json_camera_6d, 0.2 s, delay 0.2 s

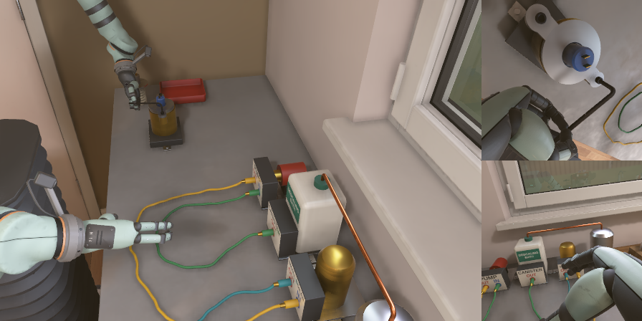R -167 104 671, 20 0 98, 97 15 -20, 81, tips 13 -10 103, 18 89 104, 3 90 105. L -305 -159 1154, 21 66 -73, -3 -74 -67, 0, tips 15 -32 91, 16 -43 93, 6 -38 52. Base. Camera 751, 1 -78 -63
{"right": {"position": [-0.167, 0.104, 0.671], "rotation": [0.151, -0.988, -0.030, 0.967, 0.154, -0.202], "gripper": 0.081, "thumb": [0.013, -0.010, 0.103], "index": [0.018, 0.089, 0.104], "middle": [0.003, 0.090, 0.105]}, "left": {"position": [-0.305, -0.159, 1.154], "rotation": [0.977, -0.162, 0.136, -0.028, -0.738, -0.674], "gripper": 0.000, "thumb": [0.015, -0.032, 0.091], "index": [0.016, -0.043, 0.093], "middle": [0.006, -0.038, 0.052]}, "base": [0.000, 0.000, 0.000]}

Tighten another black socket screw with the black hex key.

{"right": {"position": [-0.167, 0.104, 0.672], "rotation": [0.150, -0.988, -0.029, 0.967, 0.153, -0.203], "gripper": 0.081, "thumb": [0.013, -0.010, 0.103], "index": [0.018, 0.089, 0.104], "middle": [0.003, 0.090, 0.105]}, "left": {"position": [-0.305, -0.165, 1.162], "rotation": [0.991, -0.112, 0.077, -0.032, -0.740, -0.672], "gripper": 0.000, "thumb": [0.017, -0.048, 0.080], "index": [0.019, -0.027, 0.079], "middle": [0.006, -0.038, 0.053]}, "base": [0.000, 0.000, 0.000]}
